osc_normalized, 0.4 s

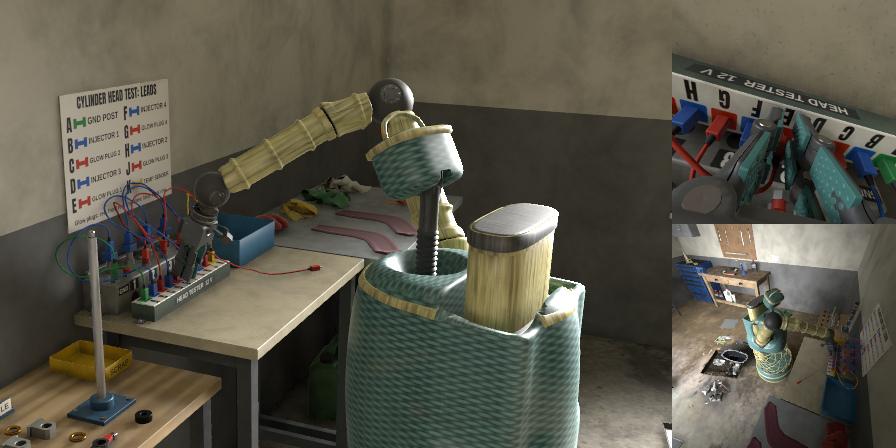R 720 -9 876, 35 7 -94, -19 98 0, 13. Base. Camera -654 1433 1561, 52 -81 -27, -84 -55 2

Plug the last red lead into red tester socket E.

[0.002, 0.003, -0.042, -0.010, 0.027, -0.003, 1.00, 0.000, 0.000, 0.000]
